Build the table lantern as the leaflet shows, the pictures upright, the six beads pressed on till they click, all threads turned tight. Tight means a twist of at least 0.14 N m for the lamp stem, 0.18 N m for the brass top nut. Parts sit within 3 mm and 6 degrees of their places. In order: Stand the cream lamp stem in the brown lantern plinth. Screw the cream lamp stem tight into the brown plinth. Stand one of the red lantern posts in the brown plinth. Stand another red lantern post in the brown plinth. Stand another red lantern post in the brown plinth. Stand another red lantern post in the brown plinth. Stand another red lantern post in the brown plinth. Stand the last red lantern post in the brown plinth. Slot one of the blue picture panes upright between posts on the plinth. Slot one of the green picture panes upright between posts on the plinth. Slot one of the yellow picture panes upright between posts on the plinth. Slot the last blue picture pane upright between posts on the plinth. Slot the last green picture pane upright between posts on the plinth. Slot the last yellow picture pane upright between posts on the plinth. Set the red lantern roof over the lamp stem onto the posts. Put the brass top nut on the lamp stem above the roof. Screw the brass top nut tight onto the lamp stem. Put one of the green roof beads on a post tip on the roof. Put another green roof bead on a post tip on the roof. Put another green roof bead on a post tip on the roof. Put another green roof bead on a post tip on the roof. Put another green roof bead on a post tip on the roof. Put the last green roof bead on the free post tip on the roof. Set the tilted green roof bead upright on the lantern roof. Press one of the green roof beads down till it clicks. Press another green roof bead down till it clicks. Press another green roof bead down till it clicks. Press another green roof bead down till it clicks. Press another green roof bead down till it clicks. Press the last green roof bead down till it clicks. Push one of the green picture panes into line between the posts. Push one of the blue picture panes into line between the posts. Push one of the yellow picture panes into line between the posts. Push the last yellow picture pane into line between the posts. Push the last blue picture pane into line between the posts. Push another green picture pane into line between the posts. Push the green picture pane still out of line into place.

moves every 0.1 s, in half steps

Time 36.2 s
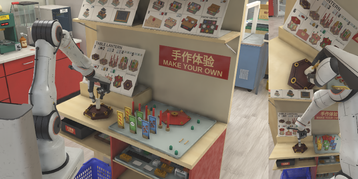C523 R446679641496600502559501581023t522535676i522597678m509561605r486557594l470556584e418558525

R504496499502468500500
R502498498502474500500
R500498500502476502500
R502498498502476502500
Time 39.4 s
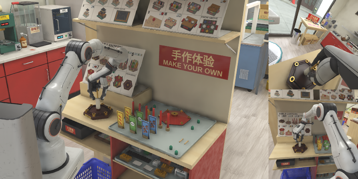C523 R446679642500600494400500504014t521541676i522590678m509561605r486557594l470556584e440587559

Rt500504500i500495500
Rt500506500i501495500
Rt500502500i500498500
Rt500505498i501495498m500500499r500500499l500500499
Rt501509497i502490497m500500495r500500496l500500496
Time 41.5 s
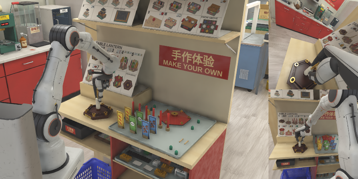C523 R447679642494600497463500593009t520544676i522585678m510564589r486561580l469559572e431564534

R497498493501562496500
R497498493500548498500
R497500495500540498500t504511498
R497500495500536498500
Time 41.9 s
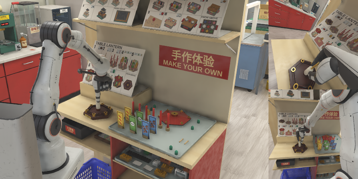C523 R447679642494600500503500600009t520544676i522585678m510564589r486561580l469559572e425560527

R497500495498532498500
R497500495498530498500
R497500495500526498500
R497500495500524498500
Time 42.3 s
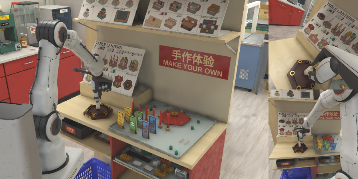C523 R447679641494600501525500597009t521545677i522586678m510564589r486561580l469559572e422558525

R496500497500524498500
R496500497498524498500
R497500495498524500500t504511497
R496500497500526500500
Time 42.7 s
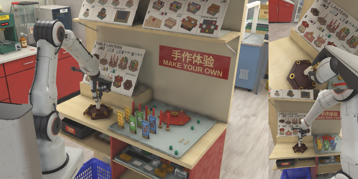C523 R447679641494600502542500591009t521545677i522586678m510564589r486561580l469559572e420558524

R496500497500528498500
R496500497498534498500
R496500497498540498500
R496500497500552498500
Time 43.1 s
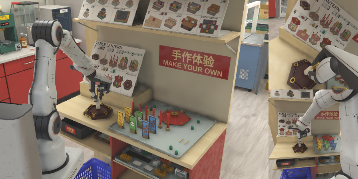C523 R447679641495600503564500577009t521545676i522586678m510564589r486561580l469559572e418558525

R496500497500564498500
R496500499498570498500
R496500499498576498500
R496500499498576498500
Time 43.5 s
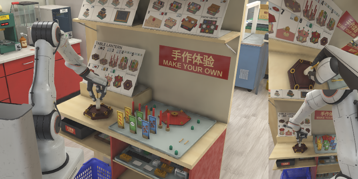C523 R447679640497600506594500535009t521545676i522586678m510564589r486561580l469559572e414561533

R496500501498572498500
R496500501498570500500
R496500501498568500500
R496500501498568500500t505511497i501489497
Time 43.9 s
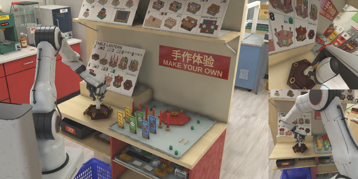C523 R446679640501600506598500482009t521545676i522586678m510564589r486561580l469559572e412568546

R498498502498568500500
R497498504498570500500
R497500504500568500500t503508498i501491498
R499500504500560500500t501503499i501497499
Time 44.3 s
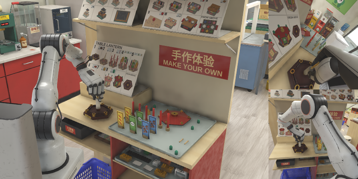C523 R445679640504600504576500435009t522545676i522587678m510564589r486561580l469559572e413579559

R500500502500546500500t500499500i500500499
R502500500500526500500t500498500i500500499
R502498498500508502500t501497500i500501500
Rt501497500i500501500
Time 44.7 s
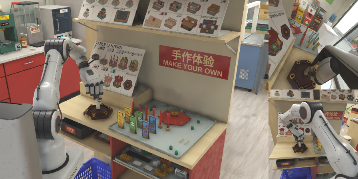C523 R445679641505600503560500420012t522543676i522589678m510564589r486561580l469559572e415585564

Rt500495500i500506500m500499502r500499502l500499502
Rt499494500i499509500m500500503r500500505
Ri499506500m499498510r500499506l500499506
Rm499499506r500495506l502496506
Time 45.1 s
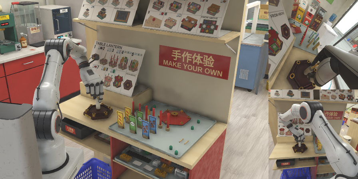C523 R445679641504600503560500420022t522537676i521597678m509563594r486560584l469558575e415585564

R503500496m499499509r500496506l501498507
Rm500500507r500499507l501499506
Ri500499500m500500507
hold
